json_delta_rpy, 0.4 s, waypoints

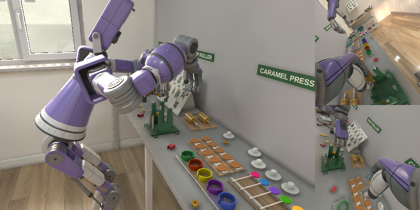R 418 -351 321, 0 0 -100, 76 65 0, 38, tips 15 20 124, 21 73 125, 4 73 126, -13 74 122. L 397 -56 222, -1 7 -100, -9 99 7, 20, tips 15 -28 124, 21 -63 126, 4 -63 125, -12 -60 122. Base. Camera -26 -1156 592, 33 88 -35, 94 -34 1

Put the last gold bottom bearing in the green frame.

{"right": {"position": {"x": 0.3, "y": -0.2, "z": -0.1}, "rotation": {"roll": 0.1, "pitch": 0.0, "yaw": 0.0}, "thumb": {"thumb_x": 0.1, "thumb_y": 0.1, "thumb_z": 0.0}, "middle": {"middle_x": 0.0, "middle_y": -0.4, "middle_z": -0.1}, "ring": {"ring_x": 0.0, "ring_y": -0.3, "ring_z": 0.0}}, "left": {"position": {"x": 6.6, "y": -56.6, "z": -34.5}, "rotation": {"roll": -0.2, "pitch": -0.3, "yaw": -4.9}, "grip": 0.06, "thumb": {"thumb_x": -0.4, "thumb_y": -16.2, "thumb_z": -4.9}, "index": {"index_x": -0.3, "index_y": 10.1, "index_z": -3.2}, "middle": {"middle_x": 0.4, "middle_y": 3.9, "middle_z": -1.1}, "ring": {"ring_x": -0.1, "ring_y": 2.1, "ring_z": -0.7}}}
